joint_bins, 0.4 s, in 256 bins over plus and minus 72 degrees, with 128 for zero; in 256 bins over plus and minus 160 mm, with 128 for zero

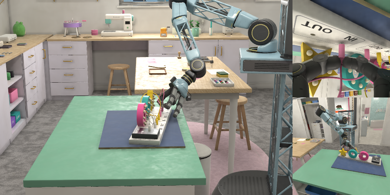R joints 14 66 45 139 9 -61 -141, 561 316 865, 63 45 -64, -58 81 0, 0, tips 0 -12 157, 30 112 167, 0 10 159, -30 113 167. Torso joints 574. Camera 237 2385 1445, 18 -95 -25, -98 -19 -1

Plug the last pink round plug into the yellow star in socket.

127 130 127 127 127 127 128 0 128 128 128 128 120 133 128 128 128 128 123 131 128
